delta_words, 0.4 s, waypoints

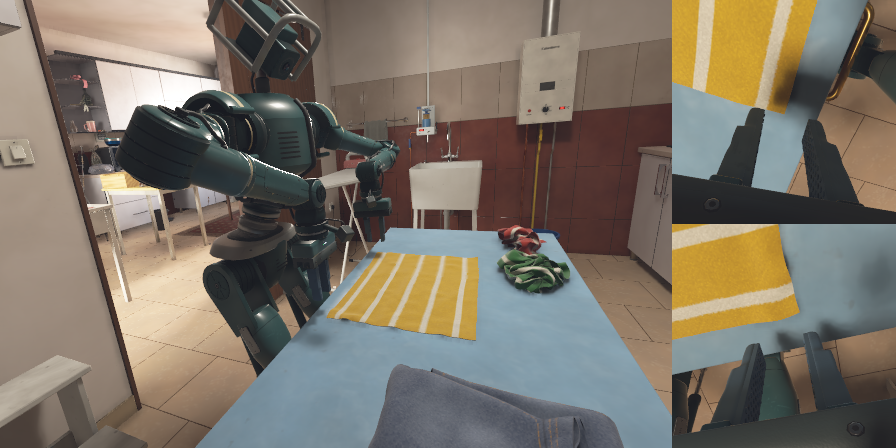R -55 316 653, 6 100 -2, -40 1 -92, 31. L 103 318 1003, 7 100 -1, -94 7 33, 31. Base. Camera 1172, -2 25 97, 100 8 0

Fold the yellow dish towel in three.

R right 6 up 1 away 7 tipaway 0 open 9 L right 11 up 2 near 5 ccw 3 open 9
